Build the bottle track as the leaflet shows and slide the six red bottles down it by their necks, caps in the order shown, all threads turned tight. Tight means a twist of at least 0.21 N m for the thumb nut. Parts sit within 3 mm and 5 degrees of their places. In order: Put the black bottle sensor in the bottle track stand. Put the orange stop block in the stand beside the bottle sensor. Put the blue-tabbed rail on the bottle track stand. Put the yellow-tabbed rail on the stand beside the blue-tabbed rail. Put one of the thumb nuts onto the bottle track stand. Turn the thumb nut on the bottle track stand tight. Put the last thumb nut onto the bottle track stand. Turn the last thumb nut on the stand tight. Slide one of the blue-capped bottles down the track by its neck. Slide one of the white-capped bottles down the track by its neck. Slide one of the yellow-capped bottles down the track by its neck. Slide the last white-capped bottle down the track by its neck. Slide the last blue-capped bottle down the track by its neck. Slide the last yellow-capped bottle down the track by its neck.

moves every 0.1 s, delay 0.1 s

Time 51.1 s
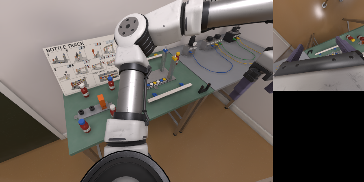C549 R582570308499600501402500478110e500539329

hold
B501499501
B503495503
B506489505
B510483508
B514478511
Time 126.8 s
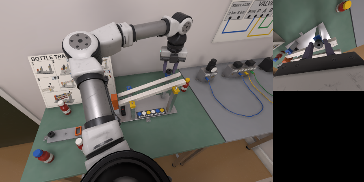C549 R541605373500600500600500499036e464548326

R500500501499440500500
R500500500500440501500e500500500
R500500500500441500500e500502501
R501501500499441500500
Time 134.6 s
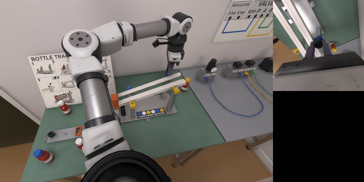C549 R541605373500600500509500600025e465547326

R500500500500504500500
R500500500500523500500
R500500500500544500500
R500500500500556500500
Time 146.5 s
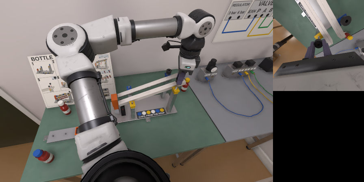C549 R546596348499600499521501598025e460542322

hold
R500507500
R500514501
R499514501
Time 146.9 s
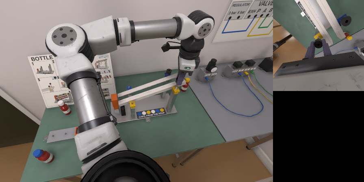C549 R546598348500600500521500598025e460542322

R499510500
R500507500
R500507500
R500507500
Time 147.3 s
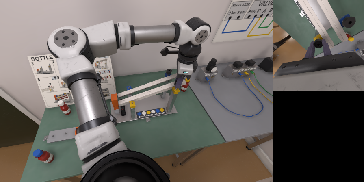C549 R546602348500600500521500598025e460544323

R499508500
hold
hold
hold
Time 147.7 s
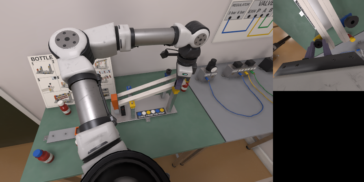C549 R546604348500600500521500598025e460545323

R499501501500524501500
R499501501500548501500
R499501501500560500500e498522508
R498501501501561500500
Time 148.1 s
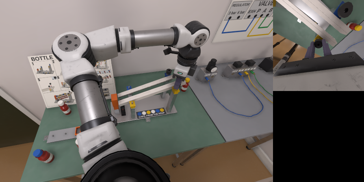C549 R546604348500600500559500581025e460548324

R499501501501561500500
R499501501501561500500
R499501501501561500500
R499501501501561499500e500520505
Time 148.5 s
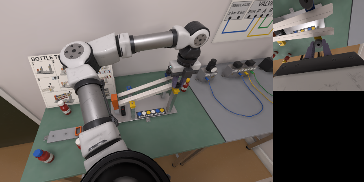C549 R546604348500600499600500508025e460555327

R499501501501561499500
R499501501501561499500e498504500
R500501501501561499500
R500501501501561499500e498504500
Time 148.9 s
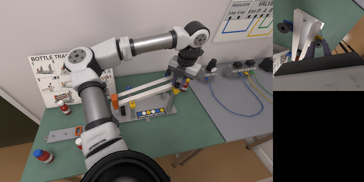C549 R546604348499600500571500429025e460560328

R500501501500561499500e499497499
R500501501500561499500
R500501500500561499500
R500501500500561499500e499499499
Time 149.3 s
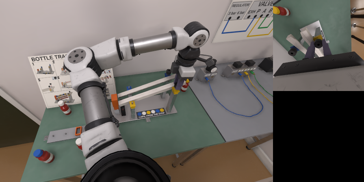C549 R546604348500600500493500400025e460560328

R500501500500561499500e499495498
R500501500501561499500
R500501500501562499500e500501500
R500501500500562499500e499497499
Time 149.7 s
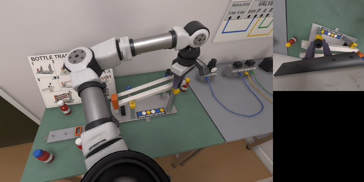C549 R546604348500600500419500441025e460560328

R500501500500561500500
R500501500500560499500e499502500
R500501500500561499500e499498499
R500501499501561499500
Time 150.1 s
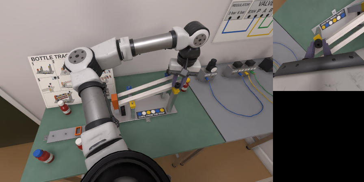C549 R546604348500600500406500534025e460560328

R499501500501561499500
R499501500500557499500
R499501500500537500500
hold
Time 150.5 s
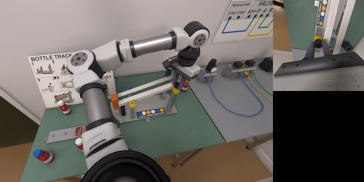C549 R546604348500600500450500587025e460563329

hold
hold
R499501500500500500511
hold
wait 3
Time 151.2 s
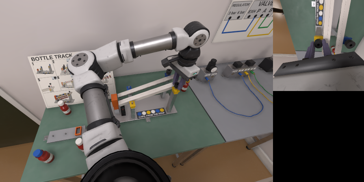C549 R547604348500600500455500589025e461564329

hold
R500499500500487500500
R500499500500464500500
R500499500500447500500
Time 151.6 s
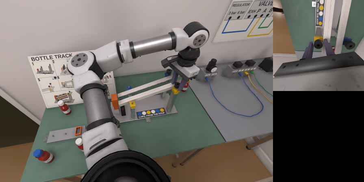C549 R546605348500600500450500587036e460564329

R500500500500441500500
R500500500499440500500
R501500500499439500500
R500500500500439500500
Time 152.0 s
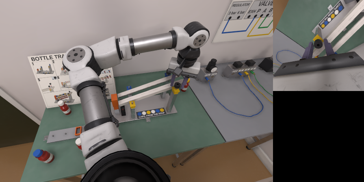C549 R546604348500600500403500525036e460558328

R500500500500440500500
R500500500500440500500
R500500500499440500500
R501500500499440500500e500489496
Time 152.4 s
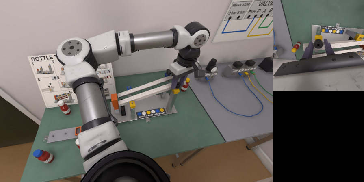C549 R546604348500600500418500443036e460551325

R500500500500440500500e500498499
R500500500500440500500e500500500
R500500500500440500500e499503501
R500499500500440500500
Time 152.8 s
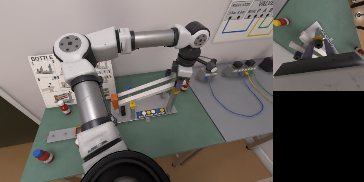C549 R546605348500600500500500400036e460549325

R500500500500440500500e500500500
R500500500500440500500e500500500
R500501500499440500500e500501500
R500500500499440500500e500501500
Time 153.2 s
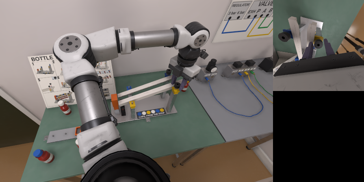C549 R546605348500600500568500427036e460548325

R500499500500440500500e500498499
R500500500500440500500e500502501
R500500500500439500500e501498500
R501500500499452500479
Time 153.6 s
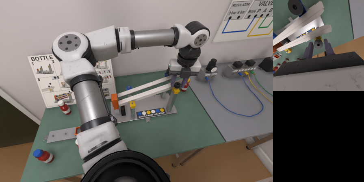C549 R546604348500600500600500503036e460548324

R500500500500475500500
R500500500
hold
hold
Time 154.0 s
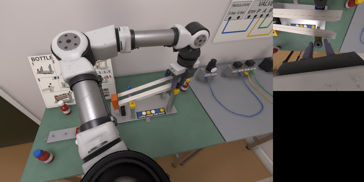C549 R546605348500600500589500546036e460547324

hold
hold
hold
R501500500500513500500
R501500500500536500500
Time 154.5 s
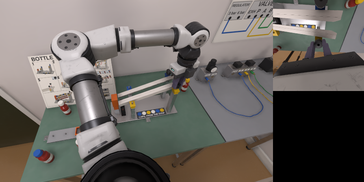C549 R546605348500600500589500545025e460547324

R501500500500554500500
R500500500500561500500
R500500500500562500500
R500500500500562500500
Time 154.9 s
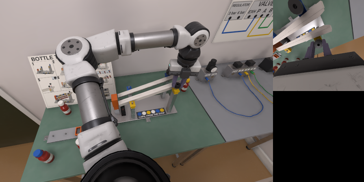C549 R546605348500600500598500483025e460552326

R501500500501561499500
R501500500501561499500e500520505
R500500500500561499500
R500500500500561499500e501504501
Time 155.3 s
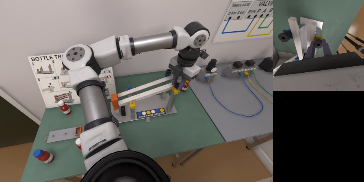C549 R546604348500600500550500413025e460559328

R500500500501561499500e499497499
R500500500501561499500
R500500500500561499500e501500500
R500500500500561500500e500497499
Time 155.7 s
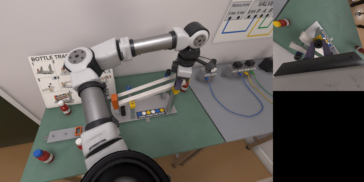C549 R546605348500600500466500406025e460561328

R500500500501561499500
R500500501500561499500e500500500
R500500500500561499500e500496499
R500500500501561499500
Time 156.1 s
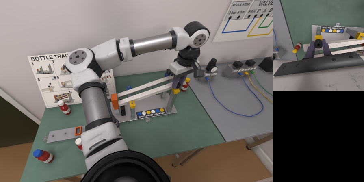C549 R546604348500600499406499465025e460561328

R501500500501561499500e501503501
R501500500501562499500e499497499
R500500500501562499500
R500500501500561499500
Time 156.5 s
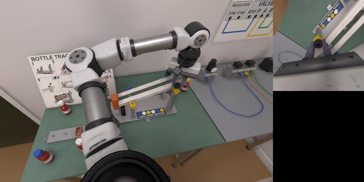C549 R547605348499600500413499549025e460560328

R500500501500548499511
R500500500500525499500
hold
hold
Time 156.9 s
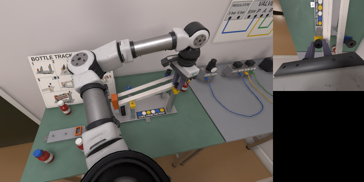C549 R546605348499600500461500592026e461564329

hold
hold
hold
hold
R500500500500476500500
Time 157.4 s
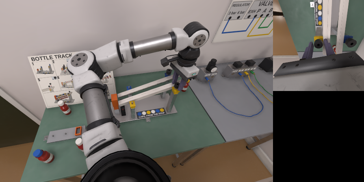C549 R546605348500600500461500592036e460564329

R500500500500453500500
R500500500500441500500
R500500500499440500500
R501500501499440500500
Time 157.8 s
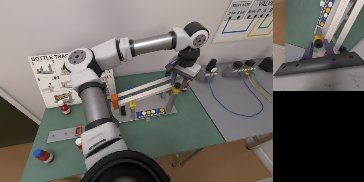C549 R546605348500600500420500560036e460560328

R500500500499440500500
R500500500500440500500
R500499500500440500500
R500500500499440500500
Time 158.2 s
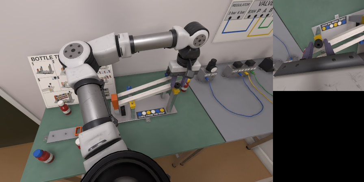C549 R546605348500600500402500479036e459554326

R501500500499439500500
R500500500500439500500e501494498
R500499500500440500500
R500500500499440500500e499506502
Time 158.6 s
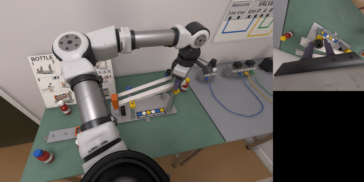C549 R547605348500600500453500412036e460548324

R500500500499440500500
R500501500499440500500e500505502
R499500500500440501500e500501500
R500500500500440500500e500498499
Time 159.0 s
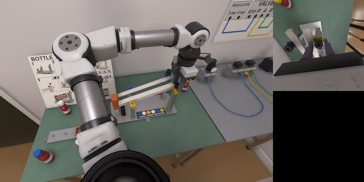C549 R546605348500600499545500411036e460549325

R500500500500440500500e500500500
R500499500500440500500
R500500500499440500500e500503501
R500500500500440500500e500501500
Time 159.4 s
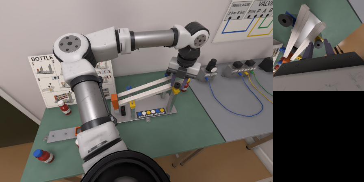C549 R547605348500600500594500465036e460548324

R500501500499444500479e499501500
R500500500500463501500e501498500
R500500500500485500500
hold
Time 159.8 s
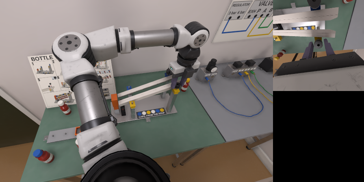C549 R546605348500600500593500537036e460548324

hold
hold
R501500500500504500500
R501500500500524500500
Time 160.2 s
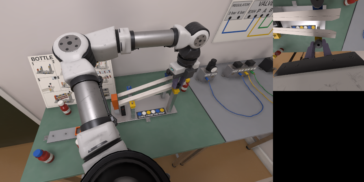C549 R546605348500600500592500539025e460548324

R501500500500546500500
R500500501500558500500
R500500501500560500500
R500500501501560499500
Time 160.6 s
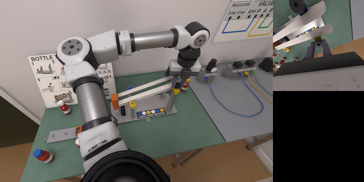C549 R546605348500600500597500476025e460554326

R501500500501560499500
R501500500501561500500e502520506
R501500500500561499500
R501500501500560499500e500501500
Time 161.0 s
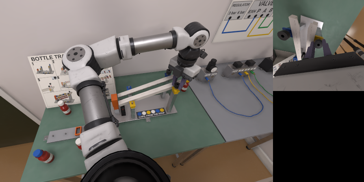C549 R546605348499600500546500411025e460562329

R500500501501560499500
R500500500501560499500
R501500500500560499500e498498499
R501500500500560499500
